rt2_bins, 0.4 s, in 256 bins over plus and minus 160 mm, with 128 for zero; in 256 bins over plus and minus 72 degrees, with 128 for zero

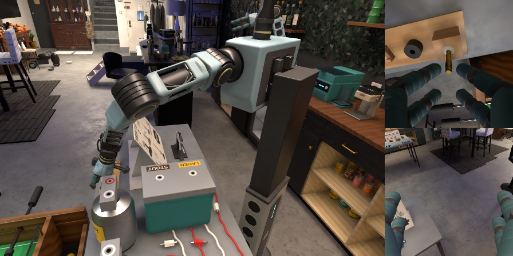R 434 -397 638, 82 44 -35, 45 -89 -7, 112, tips 19 -66 131, 19 66 131, -19 66 131, -19 -66 131. L 351 547 92, 25 23 -94, -68 73 0, 17, tips 19 16 131, 19 -17 131, -19 -18 131, -19 17 131. Base. Camera -352 790 735, 59 -65 -49, -72 -69 4

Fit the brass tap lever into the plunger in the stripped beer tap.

0 128 128 128 128 128 128 0 128 128 128 128 128 128 128 128 128 128 128 128 128 128 125 128 128 128 246 128 123 129 128 131 129 128 130 129 128 125 129 128 128 128
